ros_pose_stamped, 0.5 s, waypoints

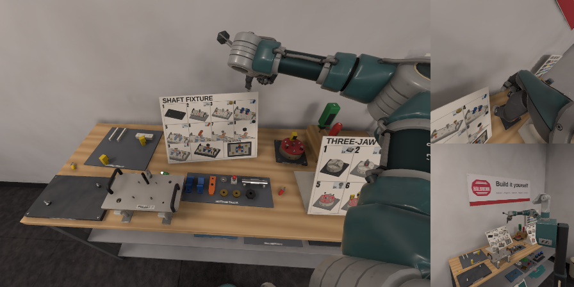R 620 -368 351, 34 -12 -93, 29 -93 22, 25, tips 15 19 124, 15 74 126, 6 44 75, -10 40 66, -22 39 60. Base. Head -20 47. Camera 126 -39 664, 64 -23 -73, -34 -94 -1
pose: {position: {x: 0.6201, y: -0.3681, z: 0.3510}, orientation: {x: 0.970, y: 0.162, z: 0.160, w: 0.089}}
gripper: {position: 0.0248}
thumb: {thumb_x: 0.0150, thumb_y: 0.0191, thumb_z: 0.1242}
index: {index_x: 0.0150, index_y: 0.0742, index_z: 0.1256}
middle: {middle_x: 0.0058, middle_y: 0.0437, middle_z: 0.0745}
ring: {ring_x: -0.0097, ring_y: 0.0401, ring_z: 0.0659}
little: {little_x: -0.0215, little_y: 0.0386, little_z: 0.0595}
base: {forward: 0.0000, left: 0.0000, turn_left: 0.000}
head: {pan: -0.349, tilt: 0.820}

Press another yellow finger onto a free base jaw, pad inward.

pose: {position: {x: 0.6225, y: -0.3624, z: 0.3514}, orientation: {x: 0.970, y: 0.162, z: 0.159, w: 0.091}}
thumb: {thumb_x: 0.0152, thumb_y: 0.0196, thumb_z: 0.1250}
index: {index_x: 0.0155, index_y: 0.0741, index_z: 0.1256}
middle: {middle_x: 0.0057, middle_y: 0.0437, middle_z: 0.0746}
ring: {ring_x: -0.0098, ring_y: 0.0407, ring_z: 0.0657}
little: {little_x: -0.0213, little_y: 0.0386, little_z: 0.0590}
base: {forward: 0.0460, left: 0.1061, turn_left: 0.000}
